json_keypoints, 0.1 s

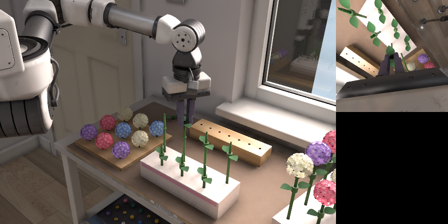R 629 8 950, -1 1 -100, -95 31 1, 13. Base. Camera 120 -595 1408, 53 70 -48, 80 -60 0
{"arm": {"points": [630.2, 7.2, 1069.9, 645.1, 3.0, 949.7, 613.5, 13.2, 950.0]}, "base": [0.0, 0.0, 0.000]}

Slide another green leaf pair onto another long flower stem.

{"arm": {"points": [630.2, 7.2, 1067.9, 643.1, 3.6, 947.7, 615.5, 12.5, 948.0]}}
